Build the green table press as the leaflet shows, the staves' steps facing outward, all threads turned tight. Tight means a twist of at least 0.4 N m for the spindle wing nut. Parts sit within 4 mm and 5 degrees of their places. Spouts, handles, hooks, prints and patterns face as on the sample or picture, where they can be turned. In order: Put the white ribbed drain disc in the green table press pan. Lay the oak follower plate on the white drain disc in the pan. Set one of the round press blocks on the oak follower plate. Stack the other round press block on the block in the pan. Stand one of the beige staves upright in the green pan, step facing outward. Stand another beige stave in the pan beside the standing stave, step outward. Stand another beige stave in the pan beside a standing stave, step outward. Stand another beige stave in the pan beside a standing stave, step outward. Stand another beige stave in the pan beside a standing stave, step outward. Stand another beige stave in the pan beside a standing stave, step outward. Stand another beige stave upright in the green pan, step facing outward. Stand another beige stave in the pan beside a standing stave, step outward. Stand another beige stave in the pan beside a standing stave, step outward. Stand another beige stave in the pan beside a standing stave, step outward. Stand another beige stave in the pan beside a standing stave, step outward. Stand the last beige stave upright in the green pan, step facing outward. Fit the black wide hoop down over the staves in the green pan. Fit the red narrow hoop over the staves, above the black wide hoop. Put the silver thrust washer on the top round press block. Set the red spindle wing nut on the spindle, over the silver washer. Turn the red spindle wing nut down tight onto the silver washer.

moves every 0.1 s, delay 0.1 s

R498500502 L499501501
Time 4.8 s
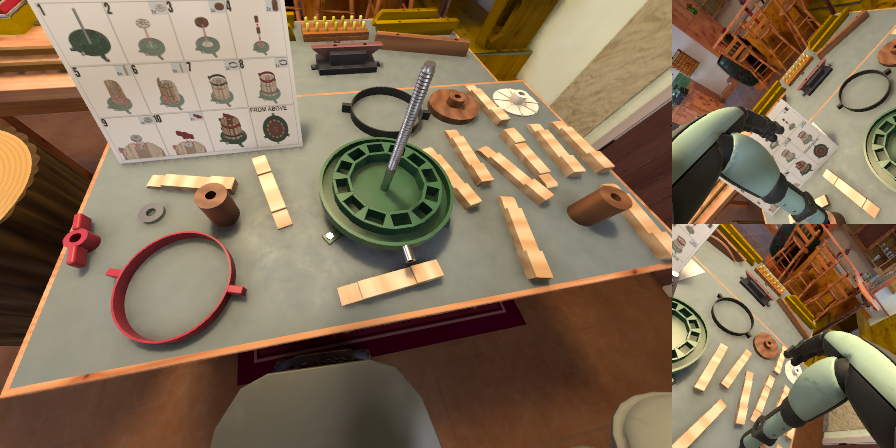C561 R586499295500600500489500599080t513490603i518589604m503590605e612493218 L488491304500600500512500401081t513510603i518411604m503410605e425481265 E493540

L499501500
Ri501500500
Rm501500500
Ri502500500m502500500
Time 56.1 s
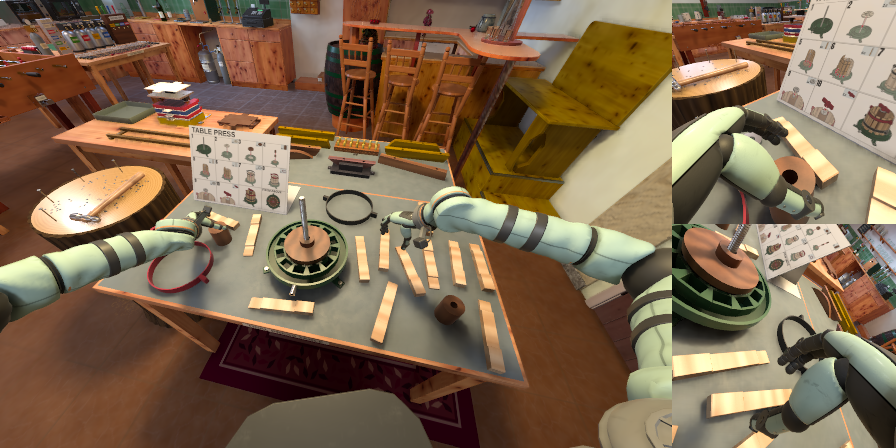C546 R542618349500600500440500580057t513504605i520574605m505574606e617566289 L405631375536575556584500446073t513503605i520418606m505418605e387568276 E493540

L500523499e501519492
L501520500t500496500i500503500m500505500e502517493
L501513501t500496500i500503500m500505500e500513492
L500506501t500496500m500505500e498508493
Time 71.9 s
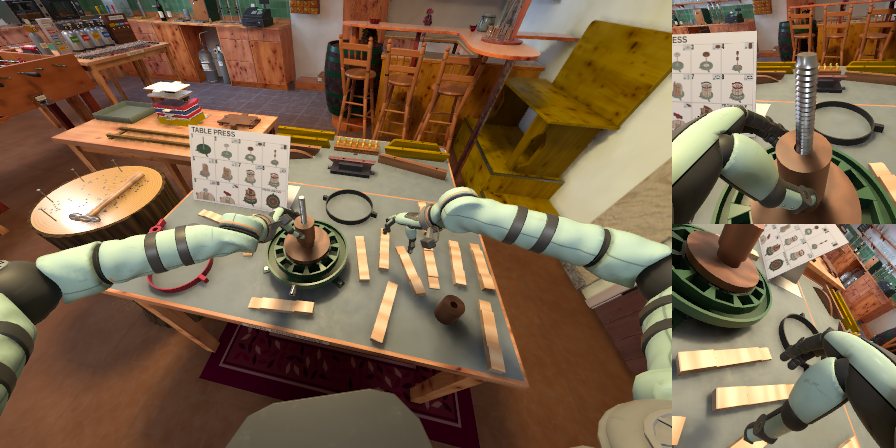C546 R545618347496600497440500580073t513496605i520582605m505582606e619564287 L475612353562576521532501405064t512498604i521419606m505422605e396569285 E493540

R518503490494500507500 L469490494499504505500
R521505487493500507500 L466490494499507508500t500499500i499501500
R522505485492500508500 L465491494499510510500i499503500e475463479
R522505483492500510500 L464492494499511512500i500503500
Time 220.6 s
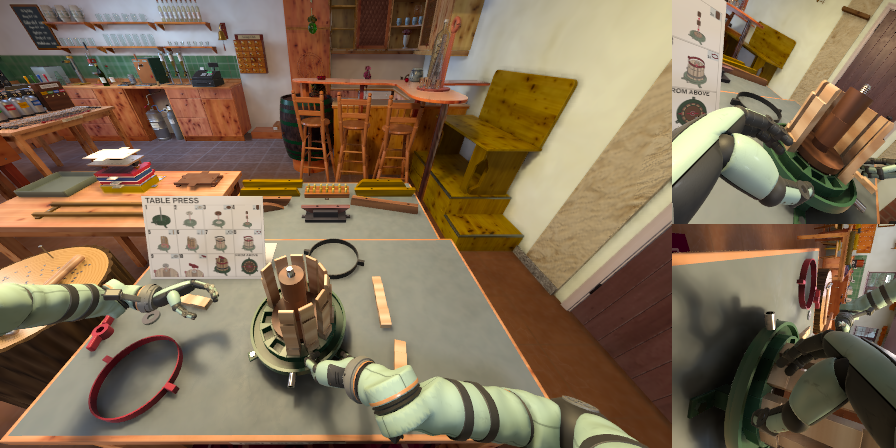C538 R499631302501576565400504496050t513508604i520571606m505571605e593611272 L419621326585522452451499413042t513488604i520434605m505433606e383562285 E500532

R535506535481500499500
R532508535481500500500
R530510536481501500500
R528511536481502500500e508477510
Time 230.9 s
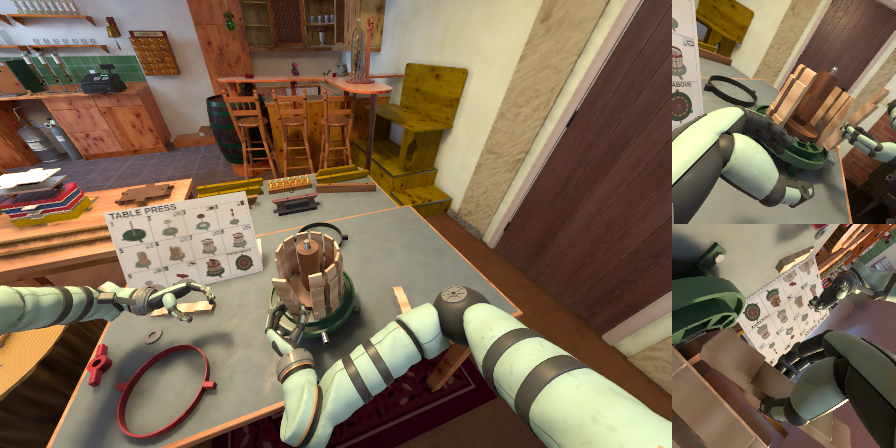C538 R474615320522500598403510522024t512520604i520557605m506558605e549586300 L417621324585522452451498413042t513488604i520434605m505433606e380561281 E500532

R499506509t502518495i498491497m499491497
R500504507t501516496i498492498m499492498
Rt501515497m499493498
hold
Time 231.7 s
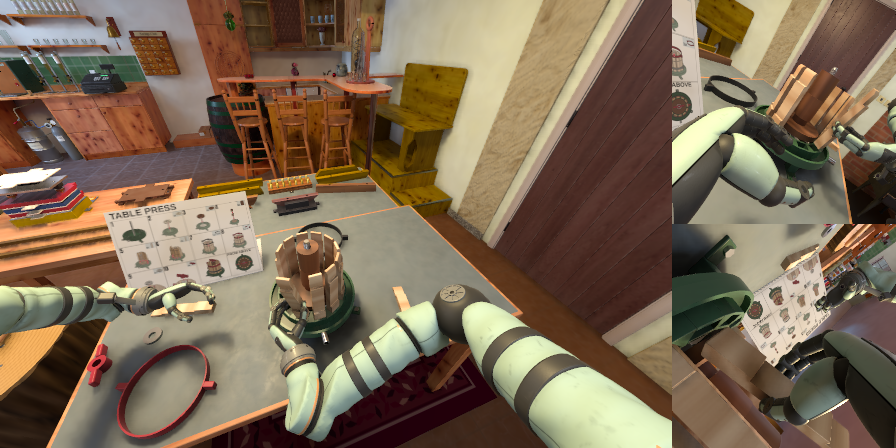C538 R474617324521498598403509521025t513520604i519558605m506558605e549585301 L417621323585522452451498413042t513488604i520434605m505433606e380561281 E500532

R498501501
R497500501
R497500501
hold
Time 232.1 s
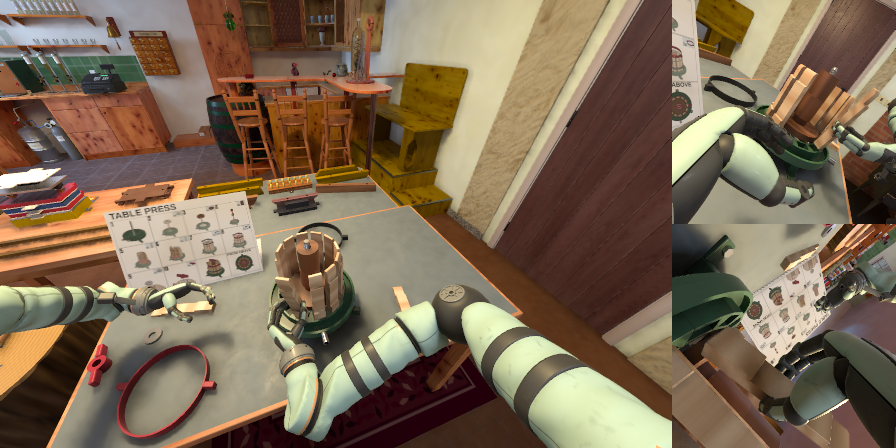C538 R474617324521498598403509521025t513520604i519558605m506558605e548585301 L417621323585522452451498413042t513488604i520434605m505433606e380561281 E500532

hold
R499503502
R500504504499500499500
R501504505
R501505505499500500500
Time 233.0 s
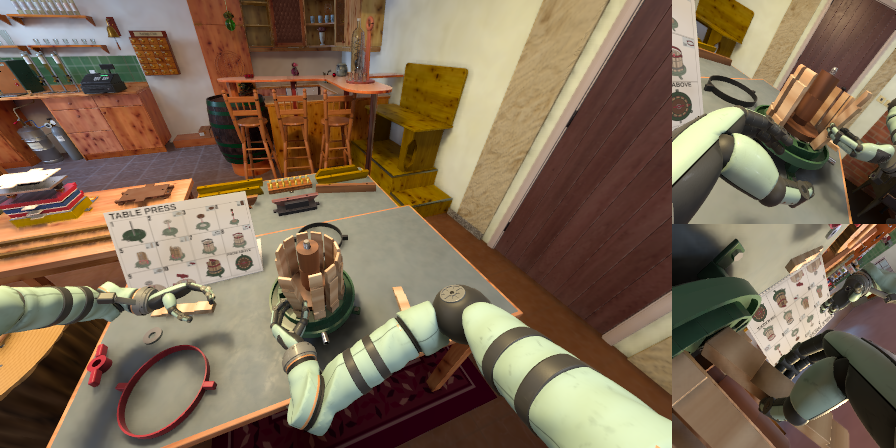C538 R475620325521499598403510521025t513520604i519558605m506558605e549585301 L417621323585522452451498413042t513488604i520434605m505433606e380561281 E500532

R495503502496499502500t501521493i499489497m499489496
R502504505493499506500
R507504508491500508500t503521494
R508504510490500509500
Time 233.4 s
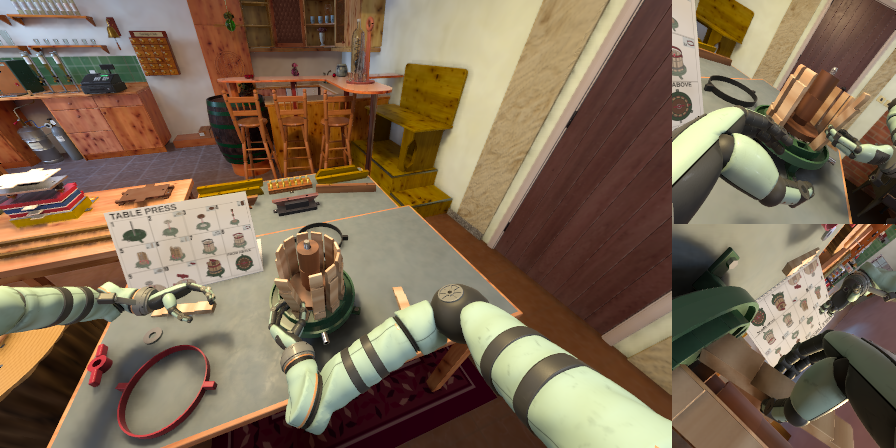C538 R474621326520505598402507520024t511520604i519557605m505558605e549585301 L417621324585522452451499413042t513488604i520434605m505433606e380561281 E500532

R505503507493499506500
hold
hold
hold
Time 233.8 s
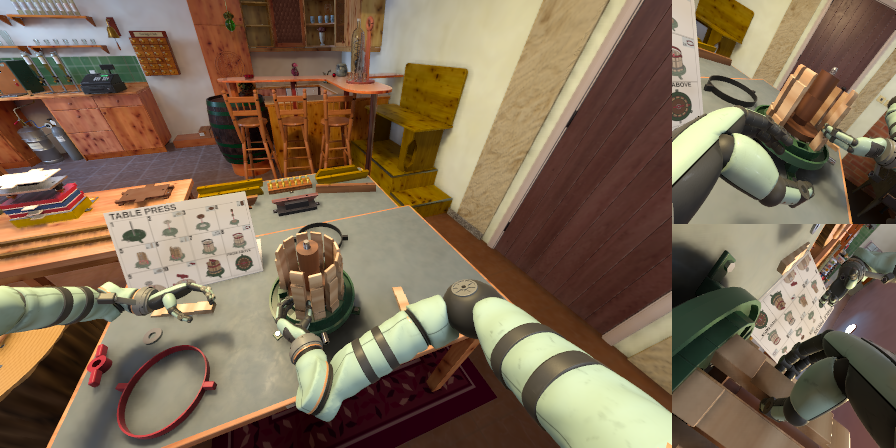C538 R476623328518517597402500519025t512520604i519557605m505557605e553583302 L417621324585522452451498413042t513488604i520434605m505433606e379561281 E500532

R499507501t501511498i500495499m500495499
R499512501t501500500i500499500m500499500
R499509501t500499500i500501500m500501500
Rt500499500i500502500m500502500
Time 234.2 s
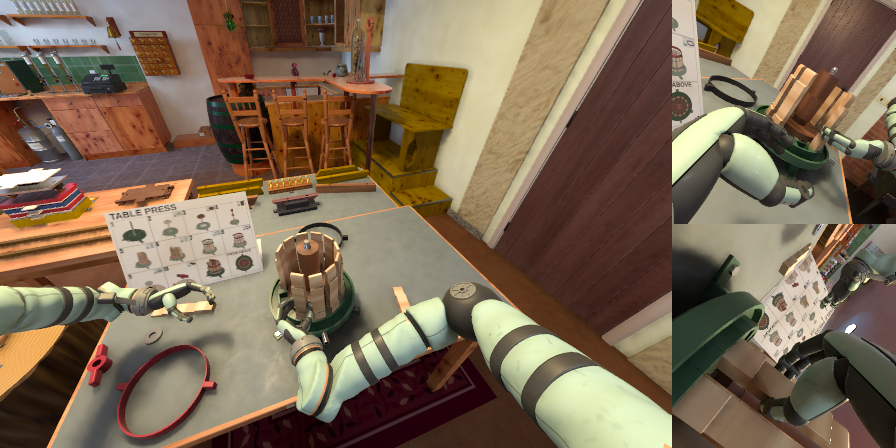C538 R476625328518517597402500519026t513519605i520558605m505558605e553585301 L417621324585522452451498413042t513488604i520434605m505433606e380561281 E500532

R498501497t499499500i500503500m500503500
R497499493t500498500i500503500m500503500e502502499
R498499489498501499500t500492500i500508500m500508500e502504499
R499499485496501499500t500490500i500510500m500510500e505507497
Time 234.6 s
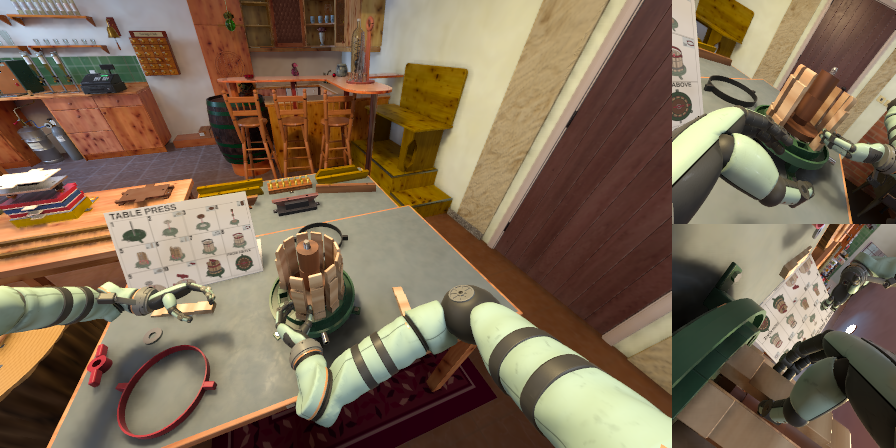C538 R476625326518517597402500519031t512517605i520561605m505561605e552585301 L417621324585522452451498413042t513488604i520434605m505433606e380561281 E500532

R502499484493501498500e509507497
R506500485489502498500e512505497
R511502488485503497500
R515502493483503497500m500501500
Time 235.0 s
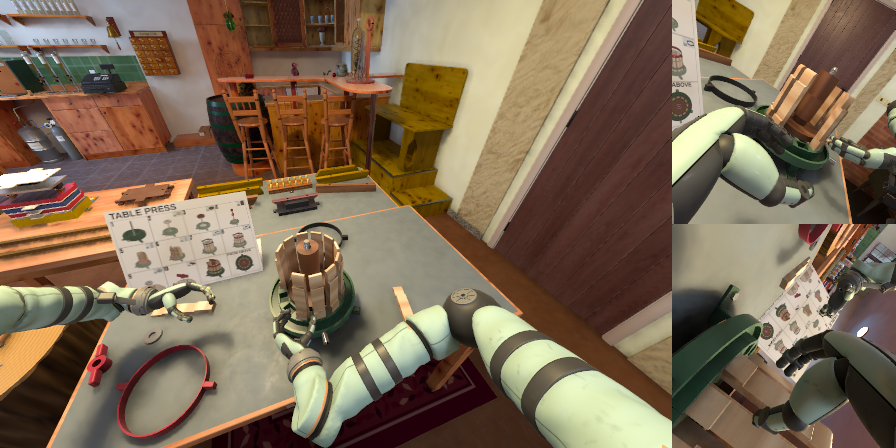C538 R478625319521527594402505520049t512508605i520570605m505570605e554587300 L417621324585522452451498413042t513488604i520434605m505433606e380561281 E500532

R517502496483503497500
R519501499482503497500e524491503
R520501501482502498500
R521501503482502498500
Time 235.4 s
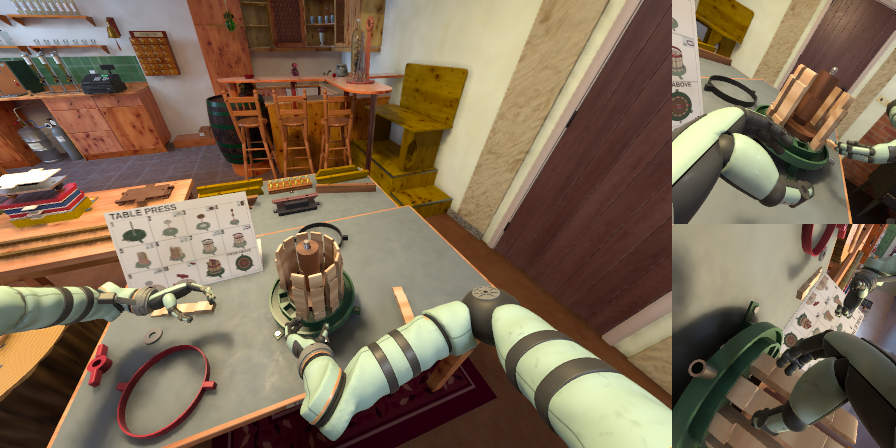C538 R486626316526550583404515522051t512507605i520570605m505571605e562585301 L417621324585522452451498413042t513488604i520434605m505433606e380561281 E500532

R522501505481501499500
R523501507481501499500
R523502509482501500500
R524502511482500500500
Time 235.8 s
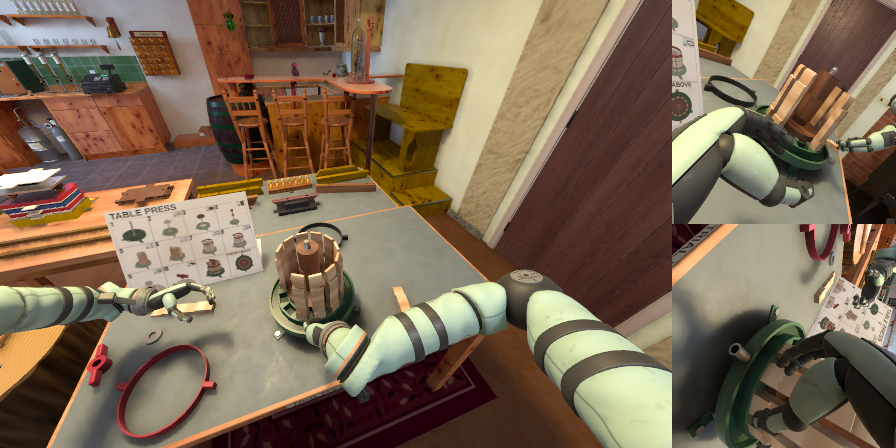C538 R496627317529570565404522518051t512507605i520570605m505571605e574577302 L417621324585522452451498413042t513488604i520434605m505433606e379561281 E500532

R524503513481500500500
R524504514481500501500
R525506515481499502500
R525507515482499503500
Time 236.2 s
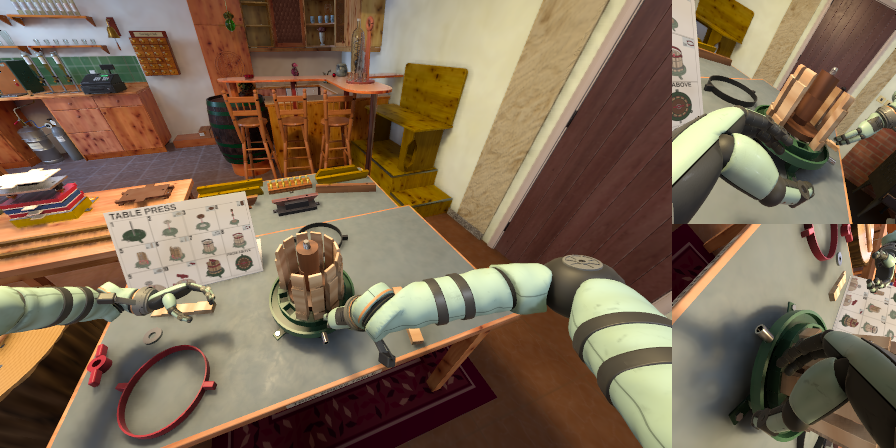C538 R507629321528586543404526511051t512507605i520570605m505571605e586567301 L417621323585522452451498413042t513488604i520434605m505433606e379561281 E500532

R526507515482499503500
R526509516482499503500
R527511516482499504500
R529512516482499505500
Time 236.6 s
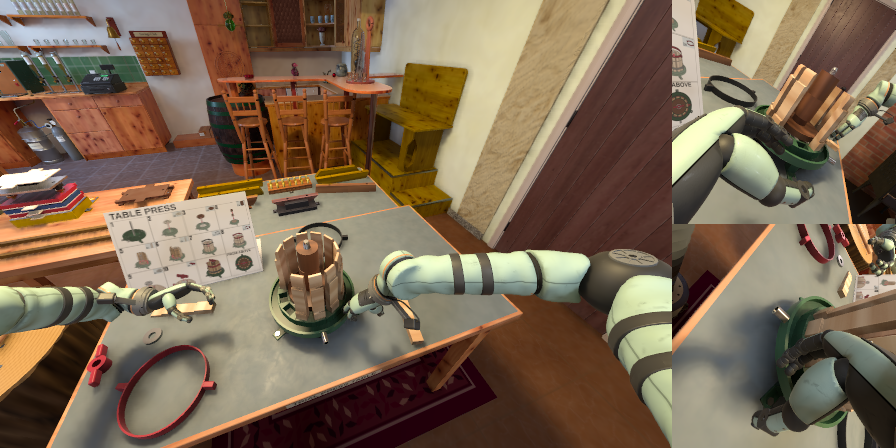C538 R519632326523596518403522503051t512507605i520570605m505571605e594562298 L417621323585522452451498413042t513488604i520434605m505433606e379561281 E500532

R530512516482498505500
R532513515482498505500
R533514514483498506500
R533515513484498507500
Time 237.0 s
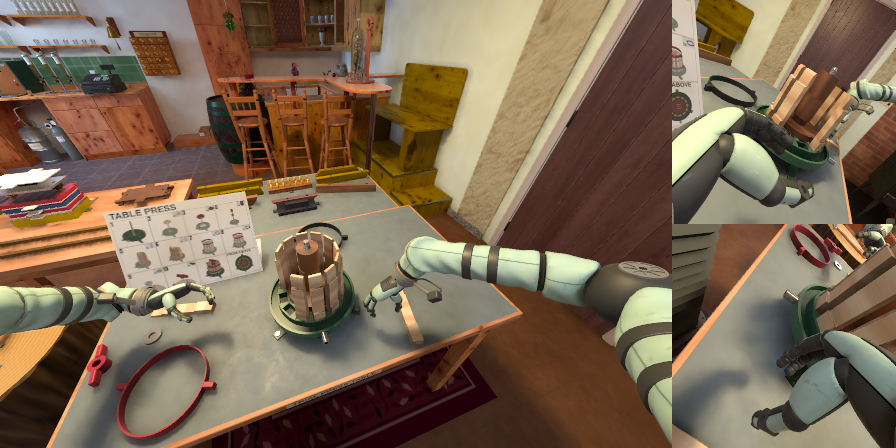C538 R533638332515599491401514495051t512507605i520570605m505571605e597566295 L417621323585522452451498413042t513488604i520434605m505433606e379561281 E500532

R531514511486498506500
R527511510488498505500
R520508508491499503500
R512506505494500501500e496510498
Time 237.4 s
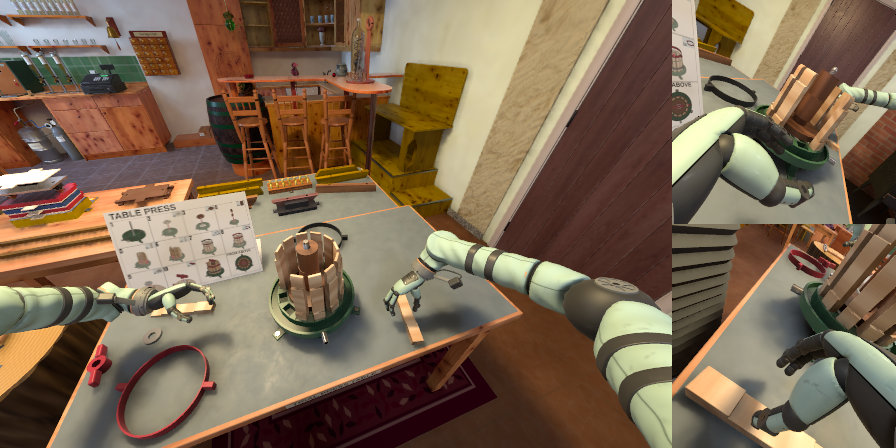C538 R547643336505595470401502490051t512507605i520570605m505571605e593574295 L416621323585522452451498413042t513488604i520434605m505433606e379561280 E500532

R506504503
hold
R499500502500500500500
hold
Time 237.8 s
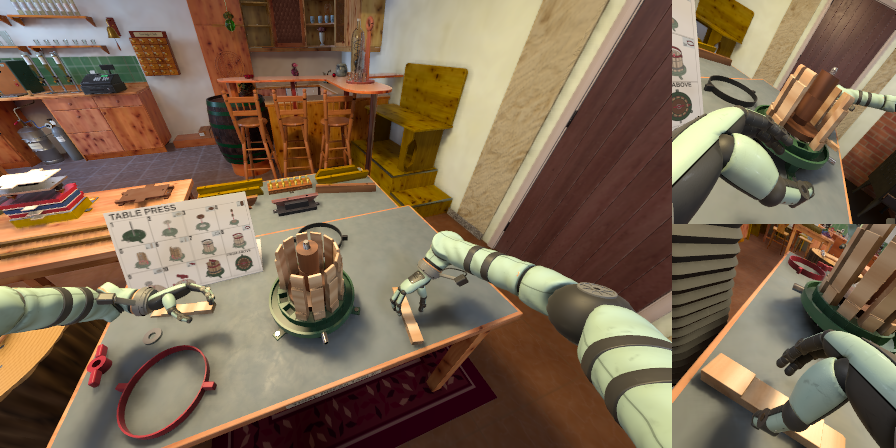C538 R550645336504594465401500490051t512507605i520570605m505571605e590577295 L416621323585522452451498413042t513488604i520434605m505433606e379561280 E500532

hold
hold
R500509500t500503500i500497500m500497500
R500516500t500505500i500495500m500495500e501515494
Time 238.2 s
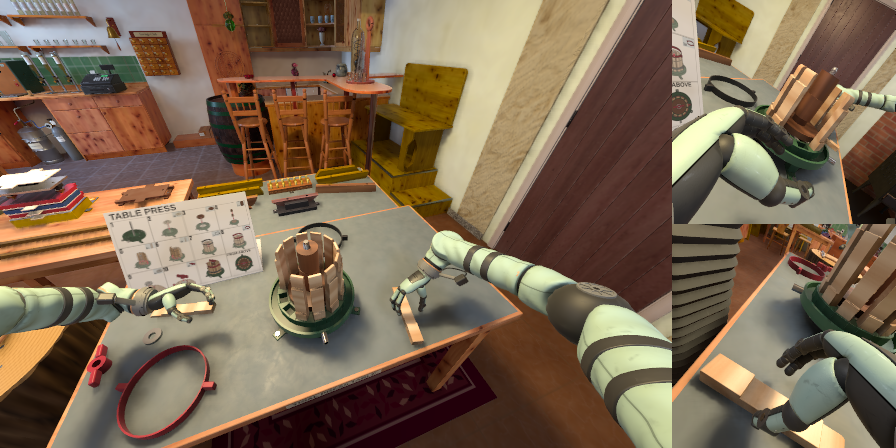C538 R550645337504594465401500490051t512507605i520570605m505571605e590577295 L417621323585522452451498413042t513488604i520434605m505433606e379561281 E500532

R500517501m500495500e499518493
R500516501t500505500i500495500m500495500e498515494
R499511501t500504500i500495500m500495500e500510495
R499505501t500504500i500495500m500494500e503506495
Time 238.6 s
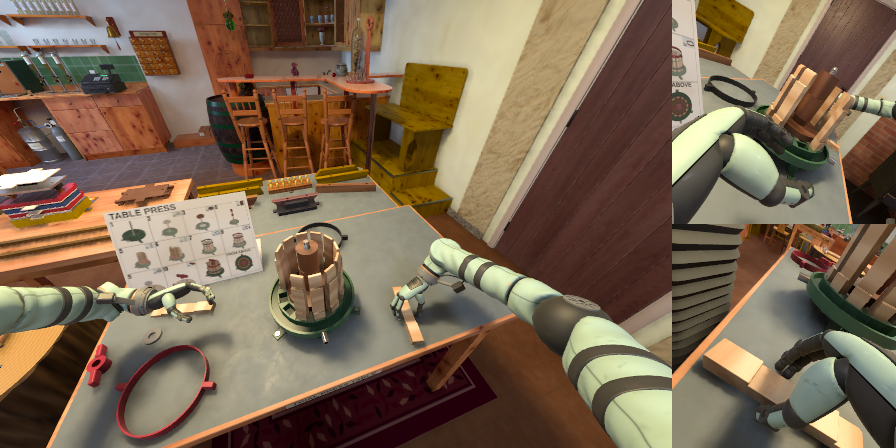C538 R551652336503594465401500490040t513512605i520565605m505565606e587584294 L417621323585522452451498413042t513488604i520434605m505433606e379561280 E500532

Rt500504500i500495500m500495500
Rt500504500i500495500m500495500
R501502501499500499500t500504500i500495500m500495500
Rt500505500i500495500m500495500
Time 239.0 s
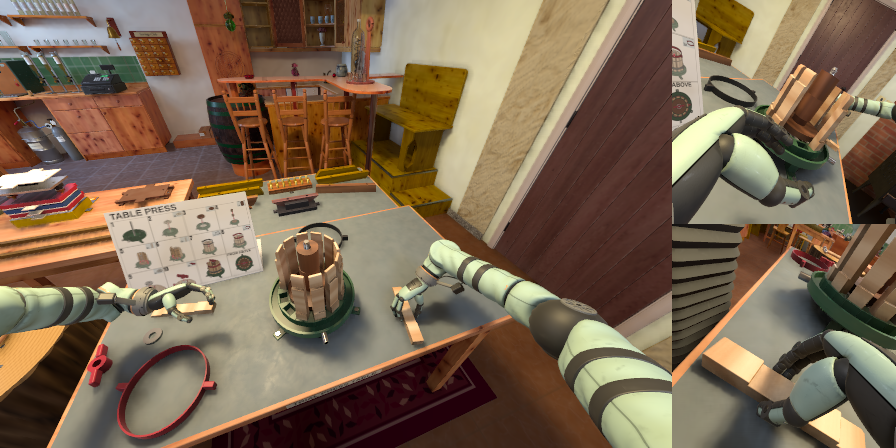C538 R550652336503594465401500490030t513517605i520559605m506560605e586585294 L417621324585522452451499413042t513488604i520434605m505433606e379561281 E500532

R500502502t500500499i500499500m500495500
Rm500495500
Rt500502500i500498500m499499500
Rt501511499i500494499m499497499
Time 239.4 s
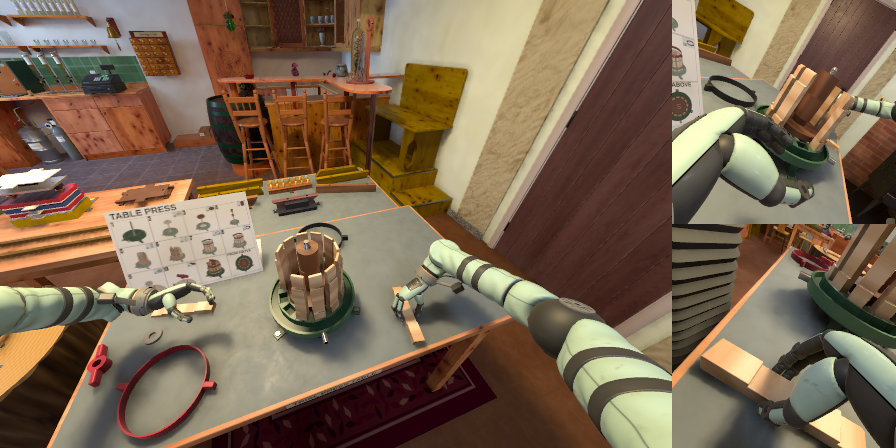C538 R551652336504593464401500490028t513516604i520558606m506557605e586585294 L417621324585522452451499413042t513488604i520434605m505433606e379561281 E500532

Rt502520496i499490497m499494497e507503494
Rt502524493i499488496m499490496e507507493
hold
R499502501i498488496e505505494
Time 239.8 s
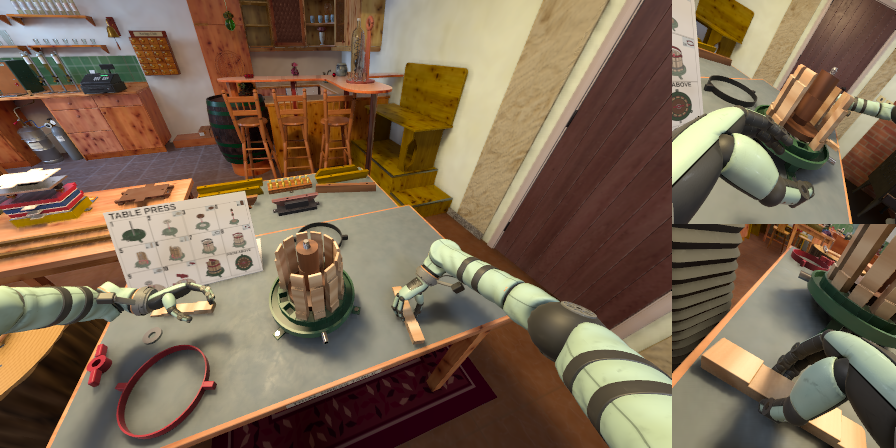C538 R551652336504593464401500490025t513519604i520556605m505557604e586586293 L417621323585522452451498413042t513488604i520434605m505433606e379560280 E500532

hold
hold
hold
R500500502
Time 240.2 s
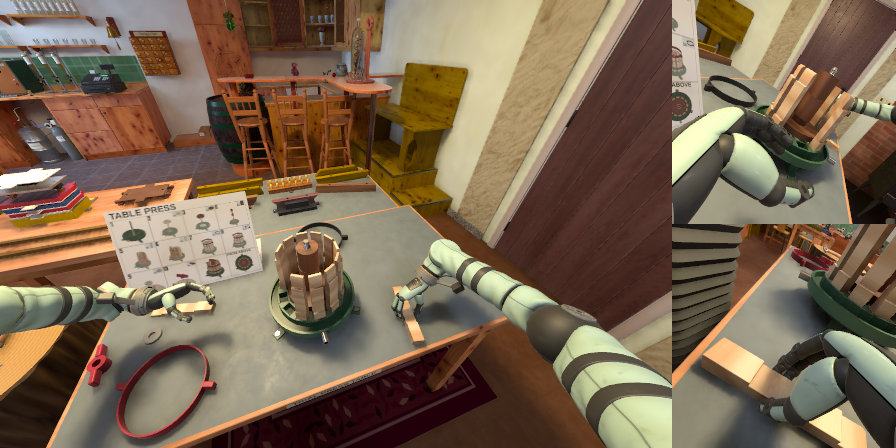C538 R551652336504593464400500490024t513519604i520556605m505557604e586588293 L417621323585522452451499413042t513488604i520434605m505433606e379561281 E500532

R499497503501501500500
R498491502502501499500t502519495i499489497m500492498
R496486500503501499500t501516496i499491498m500493498
R493483499505501498500
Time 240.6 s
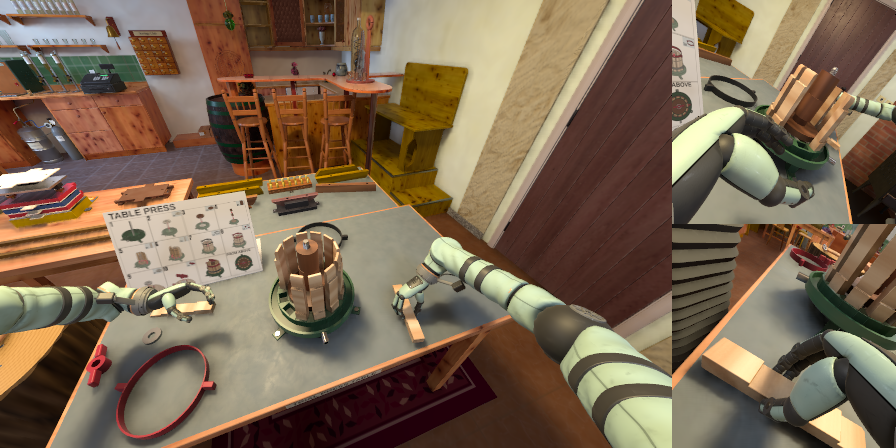C538 R550649336504594466400501491025t513519604i520556605m505557605e588587292 L417621323585522452451498413042t513488604i520434605m505433606e379561280 E500532

R490482498509502496500t501518495i499489497m500492497
R485482497513503495500t502520495i499488497m500491497
R481482495515504494500t502522493i499487496m499490496
R479482494516504493500
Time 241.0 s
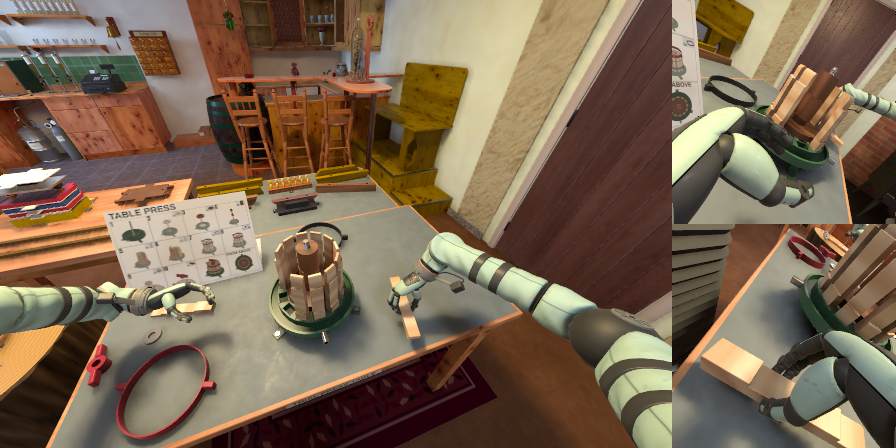C538 R545642335510598482401509496025t512519604i520556606m506557605e597583288 L416621323585522452451498413042t513488604i520434605m505433606e379561280 E500532

R478482493517503493500
R477481492517503494500
R475481492516504494500
R474481491516504493500
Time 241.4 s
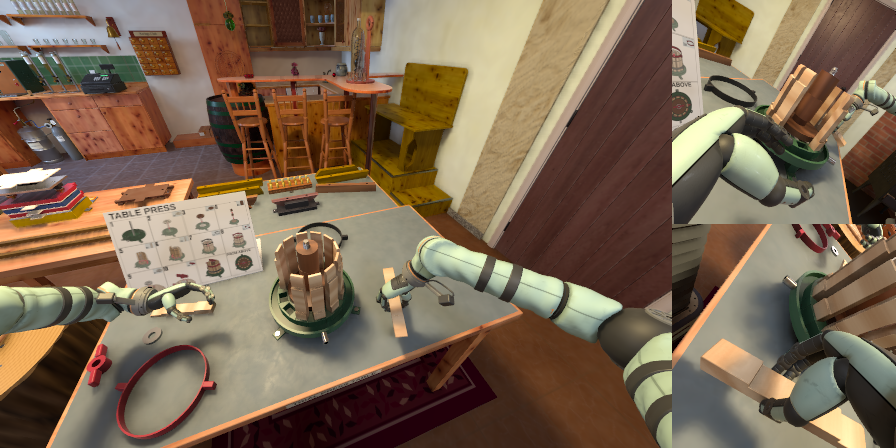C538 R536633332521598507402520505024t512519604i520556605m505557605e603578286 L417621323585522452451499413042t513488604i520434605m505433606e379561280 E500532

R472480490517504494500
R470480488517504494500
R469480487517504494500
R466480485517504494500
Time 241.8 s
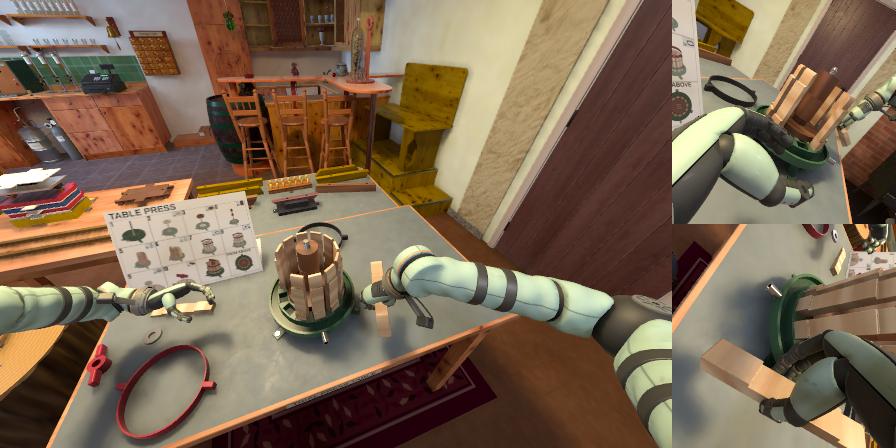C538 R524624328531590531405527518024t512519604i520556605m505557605e600576289 L417621323585522452451498413042t513488604i520434605m505433606e379561281 E500532

R463481483516505493500
R460482481516505494500
R457484480517505494500e449506519
R454488479517506494500e438506517
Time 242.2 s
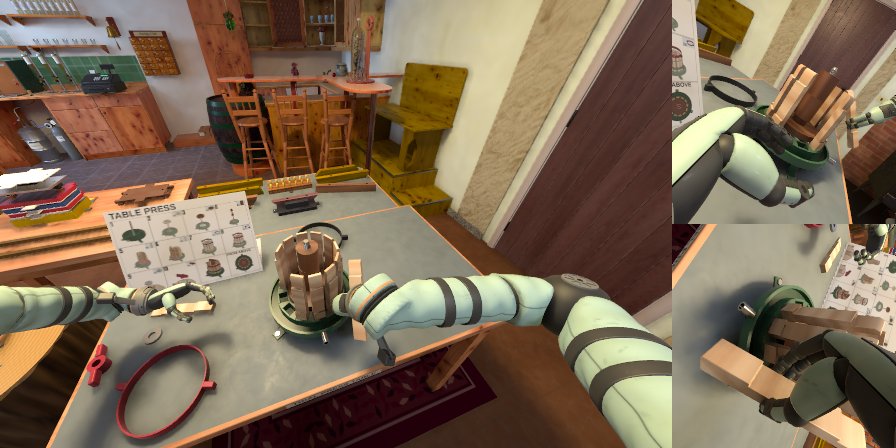C538 R508615320542576550410529532024t512519604i520556605m505557605e585576299 L417621323585522452451498413042t513488604i520434605m505433606e379561280 E500532

R452491480517506494500e432500513
R452495486517506495500
R452499492518506495500t503522494i498487496m500490497
R453503500518505495500
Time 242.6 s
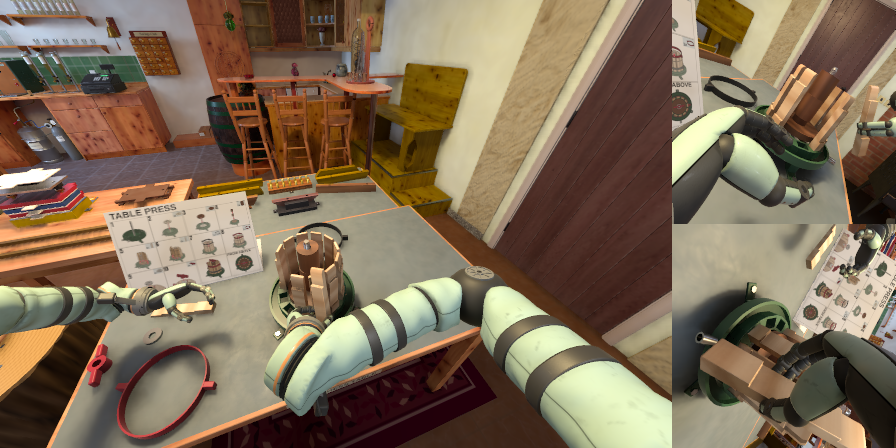C538 R488611313553556563416526548024t512519604i520556605m505557605e554578304 L417621324585522452451499413042t513488604i520434605m505433606e380561281 E500532

R455506508517505496500
R459509518517506496500e455498486
R463510525516506496500
R470511529514505497500
